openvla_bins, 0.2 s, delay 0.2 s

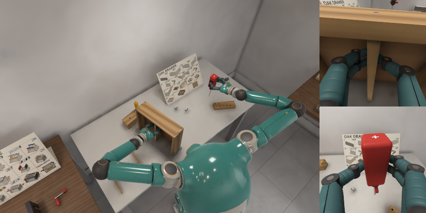R 380 -173 1454, -58 -43 69, 78 -52 34, 34, tips 0 -21 142, 12 30 148, -12 30 148. L -15 131 1398, 61 -42 67, 78 49 -39, 8, tips 0 12 144, 12 -12 146, -12 -13 146. Base. Camera 1403, -2 -60 -80

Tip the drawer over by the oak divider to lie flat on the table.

128 128 128 128 128 128 40 128 128 128 128 128 128 128 128 128 142 115 138 108 115 138 0 128 128 128 128 128 128 128 128 128 128 128 128
